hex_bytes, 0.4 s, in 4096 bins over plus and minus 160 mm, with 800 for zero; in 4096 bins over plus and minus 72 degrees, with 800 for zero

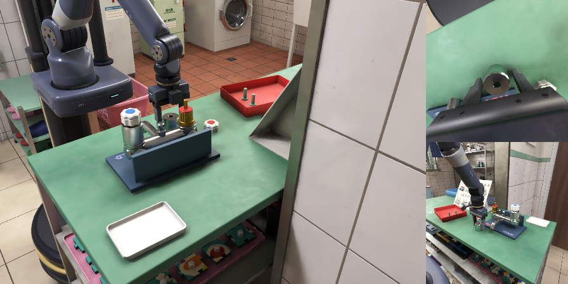R -123 522 938, 0 100 1, 82 -1 58, 66. Base. Camera 552, 0 54 84, 100 -1 0

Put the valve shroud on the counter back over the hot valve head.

7FF7F88087FC7FB800E3A800800800
